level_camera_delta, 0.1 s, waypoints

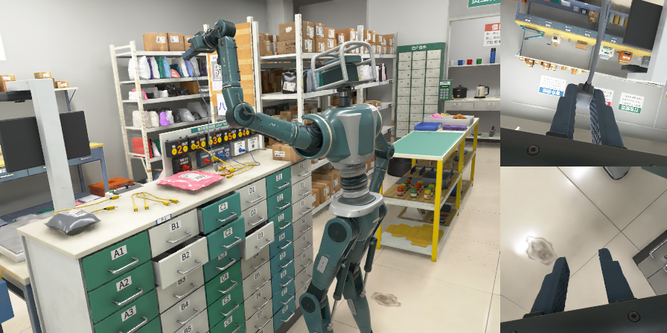R 607 931 1909, 1 100 0, -94 1 -34, 34. L -236 -86 1484, -76 35 55, -59 0 -81, 16. Base. Camera 1515, -1 24 97, 100 6 0

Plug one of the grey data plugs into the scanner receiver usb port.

R500500500500500501500 L500501499499501499485 B504483503
